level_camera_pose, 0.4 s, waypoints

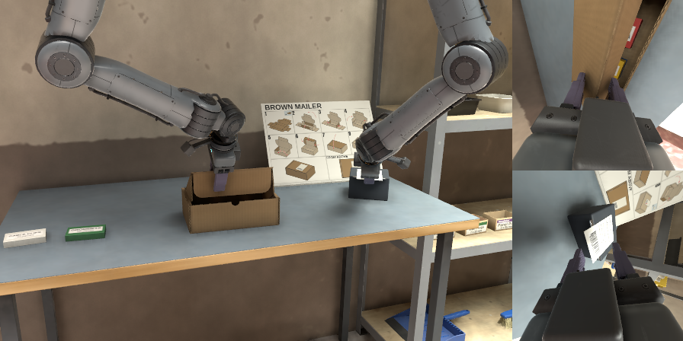R 337 361 1329, 19 55 82, 12 -84 53, 53. L -100 337 1159, -15 85 51, 24 53 -81, 46. Base. Camera 467, 0 26 97, 100 0 0
R584590582519555582512416553053 L475584540485585551524553419046 B500500500

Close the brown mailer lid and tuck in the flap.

R586594587519554582512416553014 L475589538483578561520563425045
